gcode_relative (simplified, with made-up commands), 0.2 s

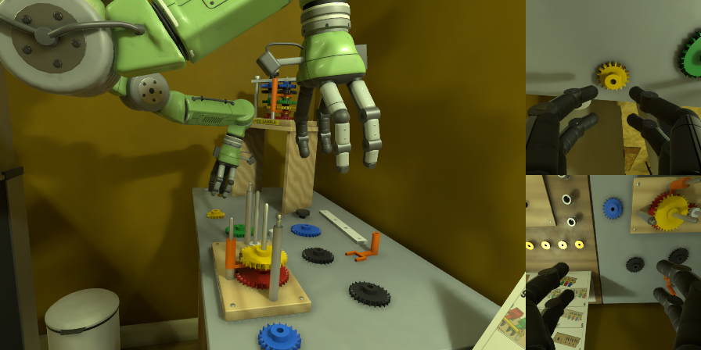R 448 -197 289, 17 0 -99, 0 100 0, 100, tips 18 -58 146, 18 58 146, -18 58 146, -18 -58 146. L 360 377 88, -26 -2 -96, 7 -100 1, 35, tips 19 25 147, 18 -26 147, -18 -26 147, -18 25 147. Base. Camera 250 -573 335, 25 95 -20, 97 -25 5

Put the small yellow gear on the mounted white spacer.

T1 G91 G1 X0.0 Y0.0 Z0.0 A0.0 B0.0 C0.0 S100.1
T2 G91 G1 X-2.9 Y1.9 Z-4.7 A-0.3 B-0.1 C0.9 S34.9
